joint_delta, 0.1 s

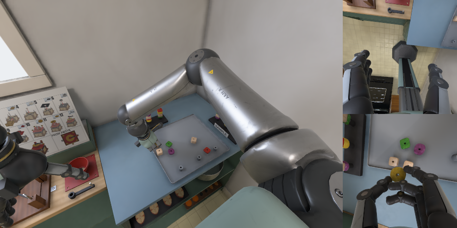R joints 101 19 -128 96 -68 -10 -24, 569 -201 106, 22 -29 -93, -97 -20 -16, 0, tips 0 -27 145, 23 17 148, 0 -15 123, -23 -20 110. L joints 138 34 -112 130 -69 34 -85, 390 134 365, 0 0 -100, 0 -100 0, 126, tips 0 76 145, 23 -74 147, 0 -74 147, -23 -74 147. Torso joints 845. Base. Head -32 42. Camera 127 -43 729, 63 -39 -67, -53 -85 0

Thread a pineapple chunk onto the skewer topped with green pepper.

R508516522463517501355500t500504499i500494498m500500500r500500500 B500500500
